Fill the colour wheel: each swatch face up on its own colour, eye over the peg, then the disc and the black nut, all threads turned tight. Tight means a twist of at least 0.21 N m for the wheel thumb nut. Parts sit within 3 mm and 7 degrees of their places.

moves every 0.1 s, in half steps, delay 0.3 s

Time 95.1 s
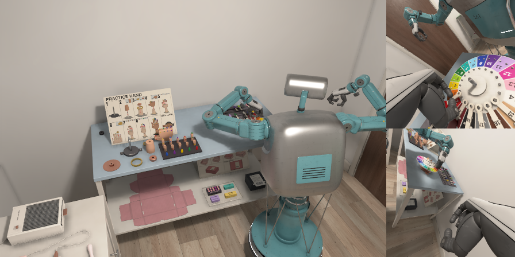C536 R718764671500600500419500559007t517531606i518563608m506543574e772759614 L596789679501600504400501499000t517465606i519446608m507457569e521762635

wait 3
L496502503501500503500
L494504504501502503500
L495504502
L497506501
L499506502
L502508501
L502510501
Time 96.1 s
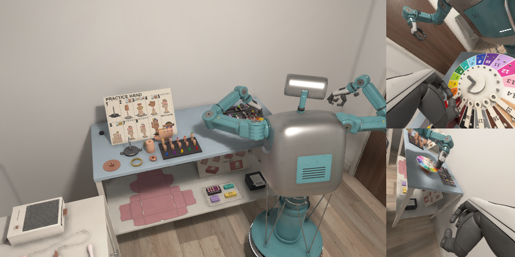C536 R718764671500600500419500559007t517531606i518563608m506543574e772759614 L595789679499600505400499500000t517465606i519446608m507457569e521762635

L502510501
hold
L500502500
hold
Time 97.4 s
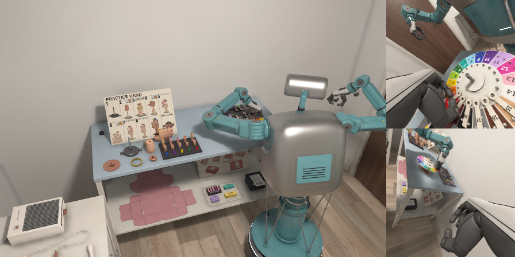C536 R718764671500600500419500559007t517531606i518563608m506543574e772759614 L595791679499600504400499500000t518466606i519445608m507457569e521763635

L500482500t500499500
L499464502500498500500i500499500m499500503
L488432505497486501500
L472406510496472500500
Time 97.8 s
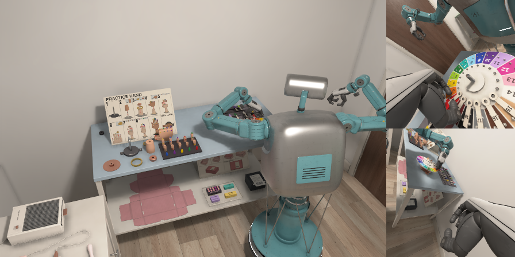C536 R718764671500600500419500559007t517531606i518563608m506543574e772759614 L595791679499600504400499500008t518470606i518438608m507457571e521763635

L442406522496462500500
L417422530495460497500
L420446529496468498500e478470473
L443466520498480499500e487478482
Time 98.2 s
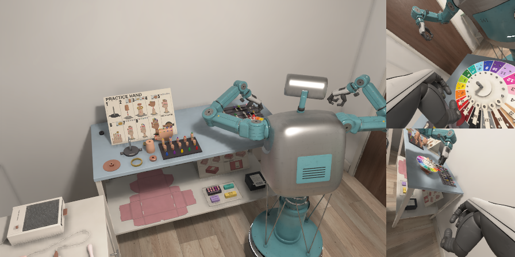C536 R718764672500600500419500559007t517531606i518563608m506543574e772759614 L592777681499600503401499490007t518470606i518437608m506457574e520757636

L472484510499490502500
L491496504
hold
L500500500500500500500
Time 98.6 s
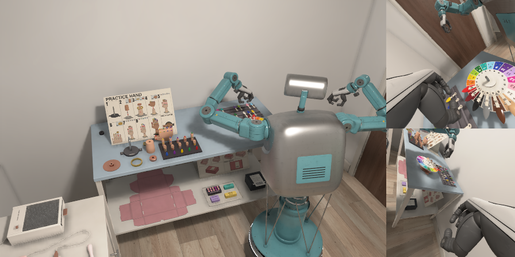C536 R718764671500600500419500559007t517531606i518563608m506543574e772759614 L577764686500600500405500467007t518470606i518437608m506457574e516750631

L498502499
L485508503
L469520509
L444536514
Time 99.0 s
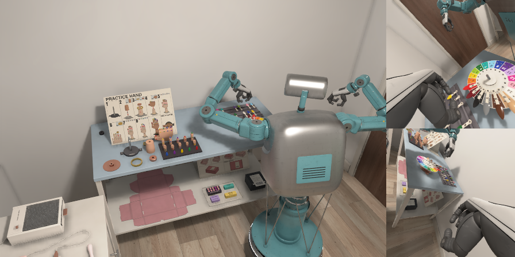C536 R718764671500600500419500559007t517531606i518563608m506543574e772759614 L576764687499600500406499466007t518470606i518437608m506457574e516750631

L423548519
L412558522
L412566522500498500500
L420574520
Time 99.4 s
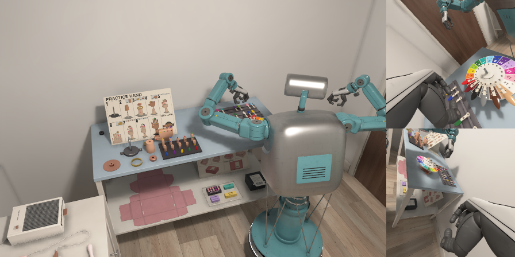C536 R718764671500600500419500559007t517531606i518563608m506543574e772759614 L569768688500600500406500466007t518470606i518437608m506457574e514752628

L431580516
L454578510e494520481
L478570504e495514484
L492548503
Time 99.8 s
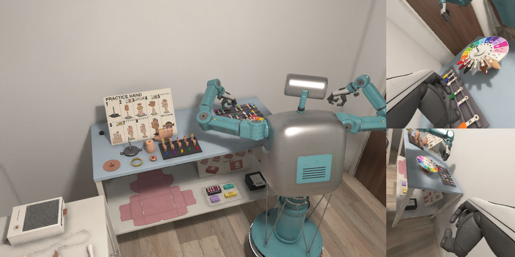C536 R718764671500600500419500559007t517531606i518563608m506543574e772759614 L551782693500600500406500465007t518470606i518437608m506457574e512757623

L497528501
L500514500
hold
hold
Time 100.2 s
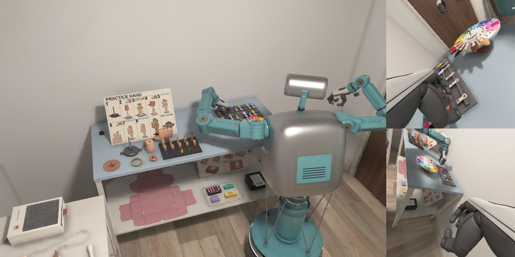C536 R718764671500600500419500559007t517531606i518563608m506543574e772759614 L545796694500600500406500465007t518470606i518437608m506457574e511760621

hold
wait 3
L504500500501496498500
L509502500
L507510499
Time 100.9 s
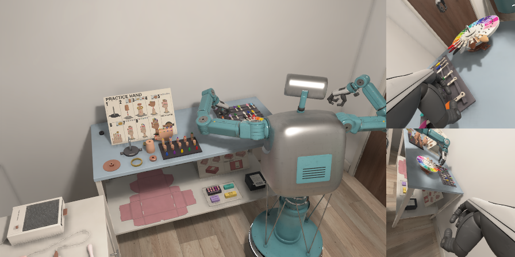C536 R718764671500600500419500559007t517531606i518563608m506543574e772759614 L545798694500600500406500465007t518470606i518437608m506457574e511761620

L502518501500498500500
L500522500
L500518500
L500510500
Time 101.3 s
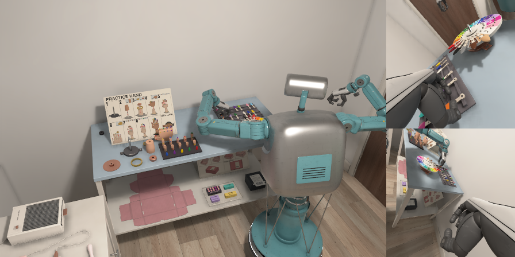C536 R718764671500600500419500559007t517531606i518563608m506543574e772759614 L546799694501600500407501463007t518470606i518437608m506457574e511762620

hold
hold
Lt500497500i500503500
Lt500495500i500505500
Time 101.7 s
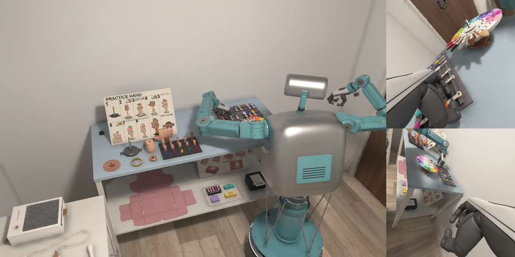C536 R718764671500600500419500559007t517531606i518563608m506543574e772759614 L546802694501600500407501463007t518470606i518437608m506457574e511763619

Li500505500
Lt500497500i501505500
Li501505500
Lt500499500i501505500
Lt500498500i500505500
Lt500497500i500504499
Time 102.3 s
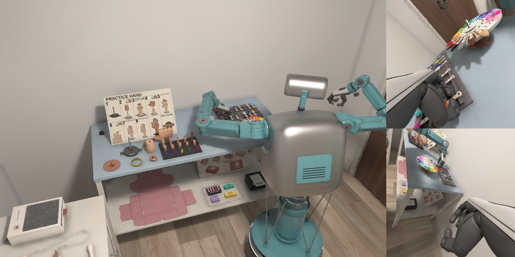C536 R718764671500600500419500559007t517531606i518563608m506543574e772759614 L546802694501600500407501463001t518465607i518442608m506457574e511763619

Lt500500499i500502498
Lt500499498m500500498
L500498500m500500497
L500488500t500497499i500503499m500500497
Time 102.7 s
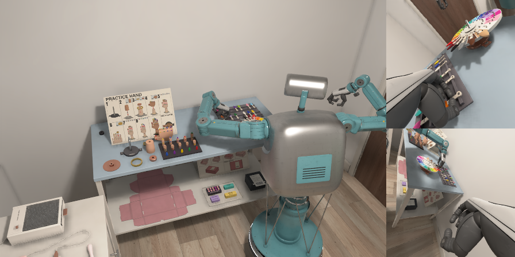C536 R718764671500600500419500559007t517531606i518563608m506543574e772759614 L546802694501600500407501463000t518464607i519446609m506457574e511763619

L502472501m500500497
L507448499500502500500
L515426497500506500500
L536412491500512500500m500499498
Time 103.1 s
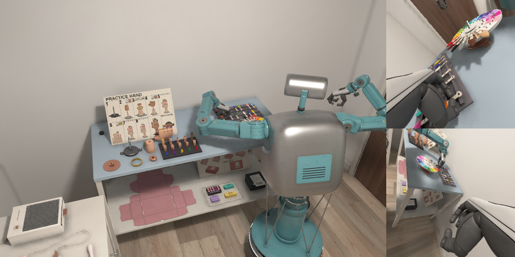C536 R718764671500600500419500559007t517531606i518563608m506543574e772759614 L546801694500600500407501463000t517465606i519446608m506457571e511762619

L557412484500516500500
L573420481500516500500e512472529
L580428480500514500500
L582434479500512500500
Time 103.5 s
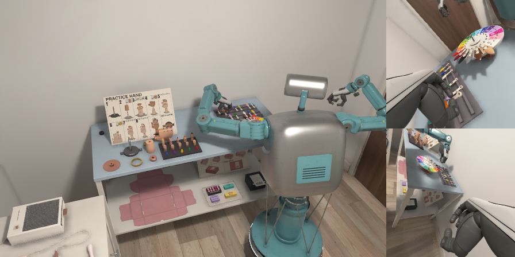C536 R718764671500600500419500559007t517531606i518563608m506543574e772759614 L550787693501600500406501467000t517465607i519446608m506457569e512759622

L580440480500510500500
L563454483498506499500
L542472488498504499500
L521488495
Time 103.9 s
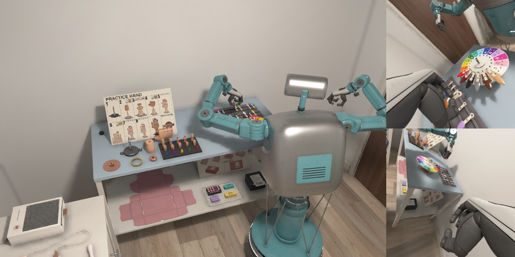C536 R718764671500600500419500559007t517531606i518563608m506543574e772759614 L566771689500600501403500477000t517465607i519446608m506456568e515753629

L507496499
hold
hold
L517508493501506498500
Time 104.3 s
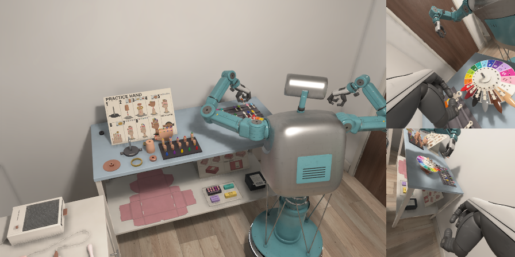C536 R718764671500600500419500559007t517531606i518563608m506543574e772759614 L576764686500600500402500480000t518465607i519447608m506456568e518751633

L539516486501514498500
L568530476502528501500
L590542470502540501500e531516536
L595554468503552499500
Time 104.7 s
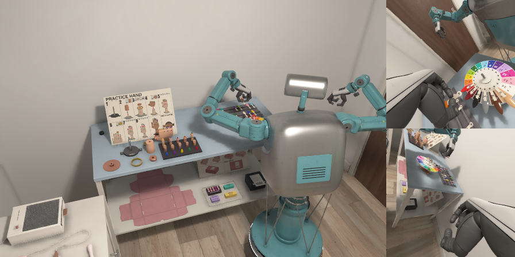C536 R718764671500600500419500559007t517531606i518563608m506543574e772759614 L577765686500600500402500482000t517465607i519446608m506456568e518751634

L585562469503556499500
L556570479503546499500
L527572491503530499500
L508556497501514498500
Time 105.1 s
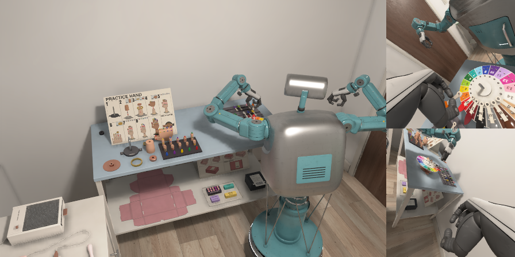C536 R718764671500600500419500559007t517531606i518563608m506543574e772759614 L594773680500600502400500510000t517465607i519446608m506456568e524755641

L501534498
L500514500
L499504502
hold
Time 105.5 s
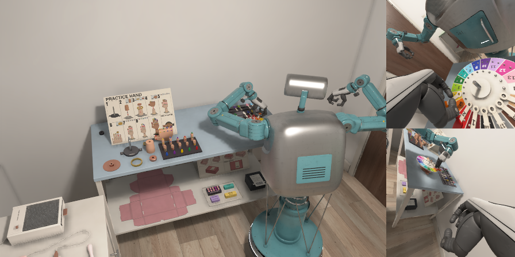C536 R718764672500600500419500559007t517531606i518563608m506543574e772759614 L602787677502600503406500534000t517465607i519446608m506456568e530763644

hold
hold
hold
hold
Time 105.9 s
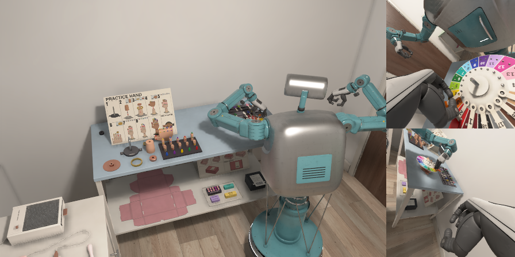C536 R718764671500600500419500559007t517531606i518563608m506543574e772759614 L602789677502600503406501533000t517465607i519446608m506456568e530764644

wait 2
L493502501499500502500
L487506503499498502500
L490506502499498502500
L497504501
L502506501
L503508499
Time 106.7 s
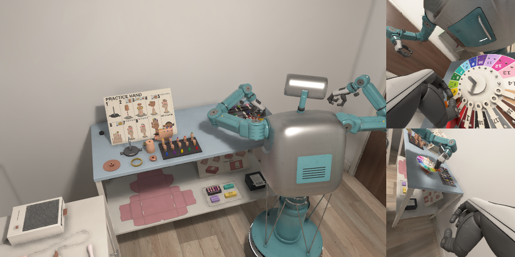C536 R718764671500600500419500559007t517531606i518563608m506543574e772759614 L600790678501600502405500533000t517465607i519446608m506456568e529764643

L503510499
L502508501
L500506500
hold
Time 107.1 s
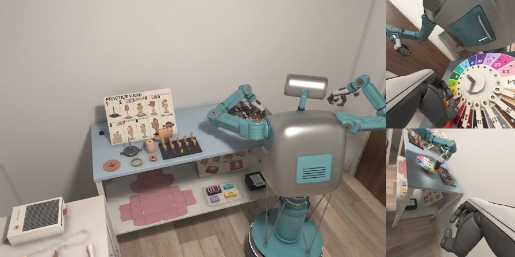C536 R718764671500600500419500559007t517531606i518563608m506543574e772759614 L601791678500600502405500533000t517465607i519446608m506456568e529765643

hold
L500502500t500498499i500501500
L500500500t500500501i500501500
L500498500t500501500i500499500
Lt500502500i500498500
L500498500t500503500i500497500
L500496500t500506500i499491500m500500502
Lt500504499i499492499
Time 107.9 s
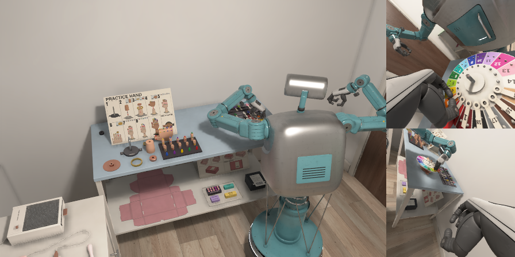C536 R718764671500600500419500559007t517531606i518563608m506543574e772759614 L601792678500600502405500533000t517465607i519446609m506456568e529765643

L500494500t500501499m500500502
L500484500m500500502
L500468500500498500500m500500502e499478506
L498440504500492500500m500500502e498464508
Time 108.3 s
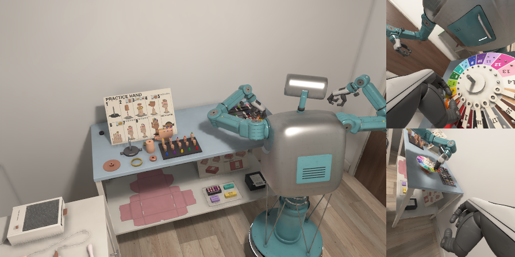C536 R718764671500600500419500559007t517531606i518563608m506543574e772759614 L601791678500600502405500533007t517470607i518439608m506456569e529765643

L493416510497482501500m500500502e498454508
L480408530497466501500m500500502
L466416548497454501500
L466436545498460499500m500500502
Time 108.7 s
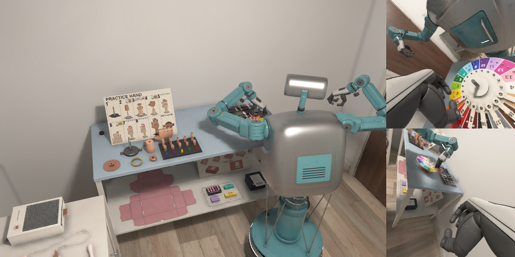C536 R718764672500600500419500559007t517531606i518563608m506543574e772759614 L600784678500600502405499530007t517469606i518436608m506456572e529761644

L476460535498474499500
L488482519500488500500
L496496507
hold
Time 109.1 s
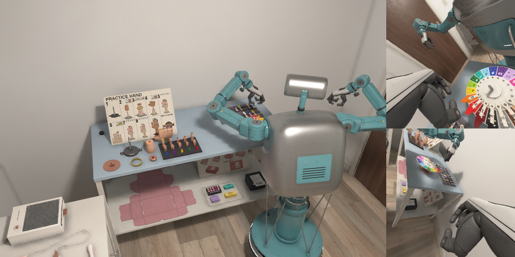C536 R718764671500600500419500559007t517531606i518563608m506543574e772759614 L595766686500600500400500503007t517469606i518436608m506456574e528751645

hold
L505512516500496500500
L511528535500492500500
L519552559500484500500
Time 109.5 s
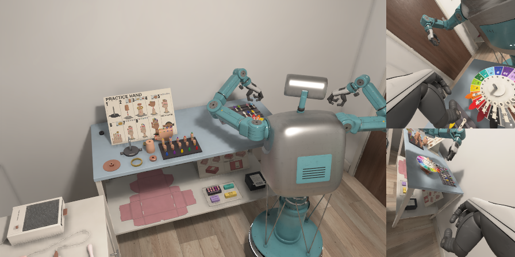C536 R718764671500600500419500559007t517531606i518563608m506543574e772759614 L593764688500600500400500498007t517469606i518436608m506456575e528750645

L524570575500476500500
L527584579500470500500
L523592573502466501500e523530512
L517592551503468499500
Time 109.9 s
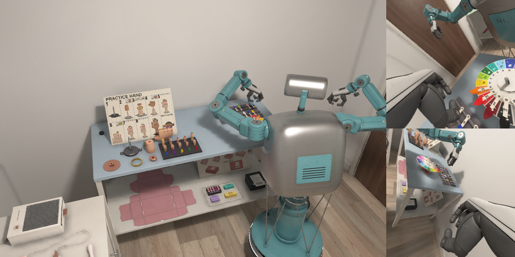C536 R718764671500600500419500559007t517531606i518563608m506543574e772759614 L596772697500600500401500489007t517469606i518436608m506456575e531752647

L508584529503476499500
L503564511503486499500
L501538503
L501516498
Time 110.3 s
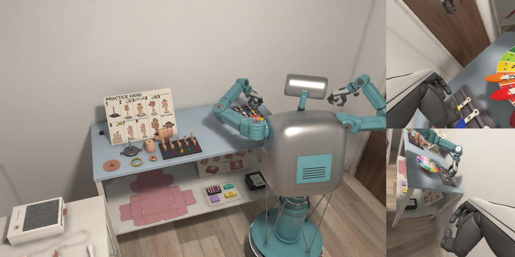C536 R718764671500600500419500559007t517531606i518563608m506543574e772759614 L601791710500600499405500467007t517469606i518436608m506456575e536759650

hold
hold
hold
hold
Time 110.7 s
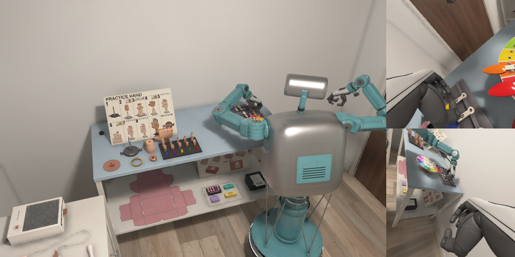C536 R718764671500600500419500559007t517531606i518563608m506543574e772759614 L601798711500600500407500464007t517469606i518436608m506456575e536764649

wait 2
L501510498497500501500
L502522496
L501524498
L500518500500498500500
L500510500
hold
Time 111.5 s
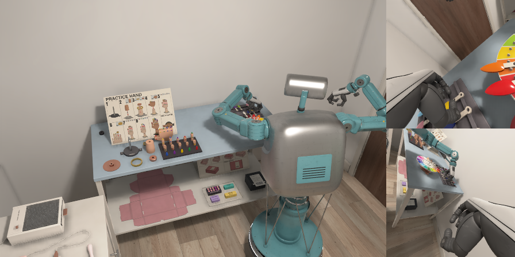C536 R718764671500600500419500559007t517531606i518563608m506543574e772759614 L601801711500600499407499464007t517469606i518436608m506456575e536765649

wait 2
Lt500496500i500505500
hold
Li501505500
Lt501498501i501505500
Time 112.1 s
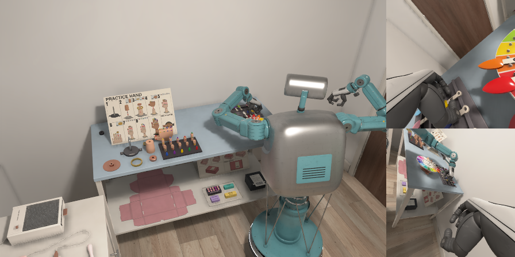C536 R718764671500600500419500559007t517531606i518563608m506543574e772759614 L601803711500600499407500463007t517469606i518436608m506456575e536766648

Li501505500
Lt500498500i500505500
Lt500498500i500505500
Lt500501499i500501499
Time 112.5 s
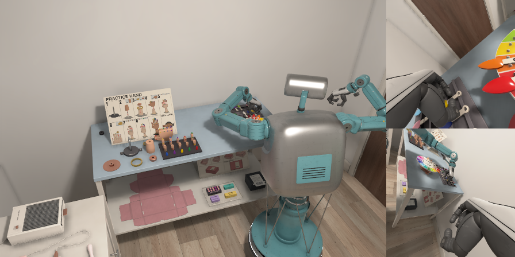C536 R718764671500600500419500559007t517531606i518563608m506543574e772759614 L601803711500600499407500463001t517465606i519442608m506456575e536766648

Lt500499498i500502498m500500498
Lm500500497
L500492500t500498499i500503499m500500497
L500478500m500500497
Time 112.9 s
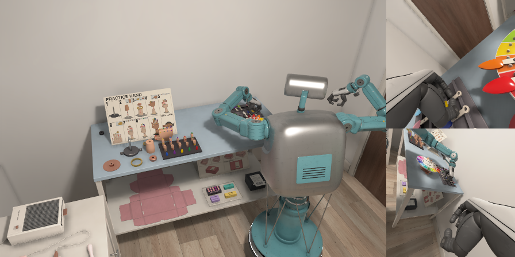C536 R718764671500600500419500559007t517531606i518563608m506543574e772759614 L601802711500600499407500463000t518464607i519446609m506456575e536766648

L502452496500508500500m500500497
L505422489500524500500m500500497
L513402475500536500500e516448522
L523398455500546500500
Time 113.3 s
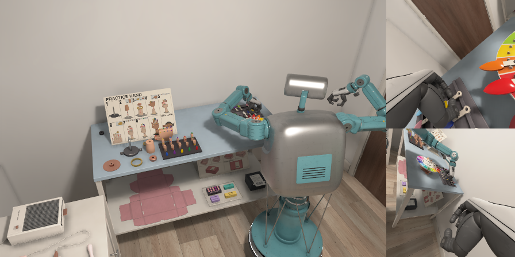C536 R718764671500600500419500559007t517531606i518563608m506543574e772759614 L601801711500600499407499463000t518465606i519446608m506456571e536765649

L529402439500548500500
L534408430498546499500
L531424435498538499500
L524446449498526499500
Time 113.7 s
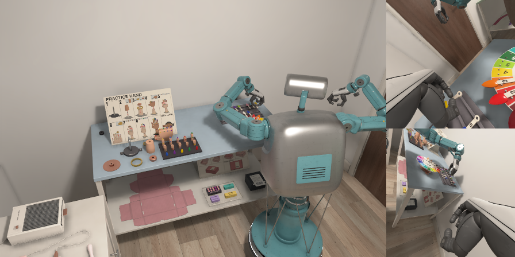C536 R718764671500600500419500559007t517531606i518563608m506543574e772759614 L604782705500600500401500486000t518465606i519446608m506456568e538756652

L515470470499514502500
L507488486
L502498496498502499500
hold
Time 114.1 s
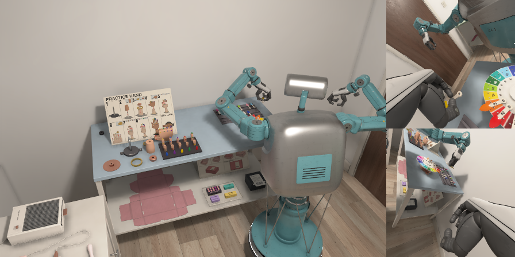C536 R718764671500600500419500559007t517531606i518563608m506543574e772759614 L610766692500600500401500513000t518465606i519446608m506456568e542750654

hold
L495514479500510500500
L489530456500526500500e478520486
L480554434503548499500e473536482
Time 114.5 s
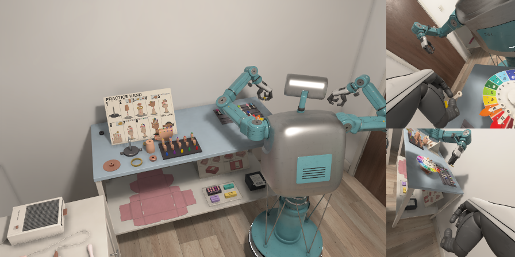C536 R718764671500600500419500559007t517531606i518563608m506543574e772759614 L611764690500600499401500516000t518465606i519446608m506456568e542749655

L477572423503564499500e476550481
L483584442501560498500e488554487
L491584469501544498500e499548493
L497566487500524500500
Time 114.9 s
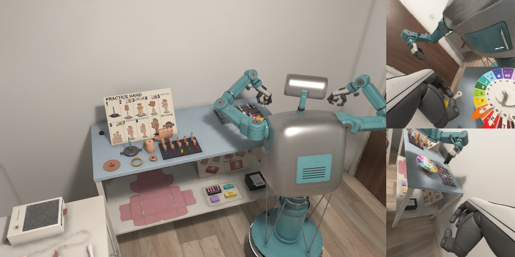C536 R718764671500600500419500559007t517531606i518563608m506543574e772759614 L608770682500600501406500535000t518465606i519446608m506456568e539753652

L499540497500508500500
L500518500
hold
L500502500
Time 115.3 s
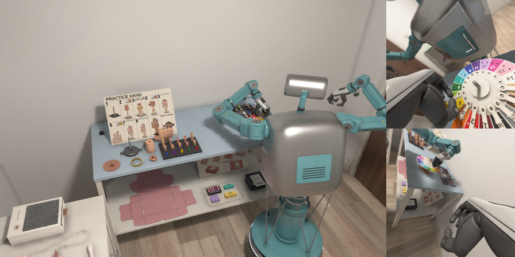C536 R718764672500600500419500559007t517531606i518563608m506543574e772759614 L606787674502600502422500563000t518465606i519446608m506456568e537763650

hold
hold
hold
hold
hold
